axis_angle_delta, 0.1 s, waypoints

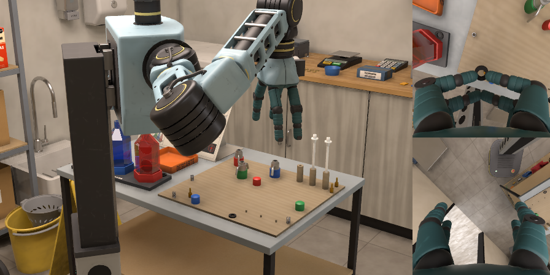R 241 -340 484, 0 0 -100, 0 100 0, 112, tips 19 -66 131, 19 66 131, -19 66 131, -19 -66 131. L 238 429 159, 1 -1 -100, 85 -53 2, 10, tips 19 13 108, 19 -13 108, -19 -6 109, -19 6 108. Base. Camera -156 -1362 839, 23 92 -33, 97 -25 -1

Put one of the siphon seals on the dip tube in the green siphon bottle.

right position: 0.0 0.0 0.0; rotation: -0.40 -0.91 -0.07 0.1; index: 0.0 0.0 0.0; middle: 0.0 0.0 0.0; ring: 0.0 0.0 0.0
left position: -7.5 6.9 4.3; rotation: 0.03 0.04 1.00 15.7; gripper: 0.7; thumb: 0.0 0.0 0.0; index: 0.0 0.0 -0.1; middle: 0.0 0.2 -0.2; ring: 0.0 -0.3 -0.2
base: 0.0 0.1 0.0
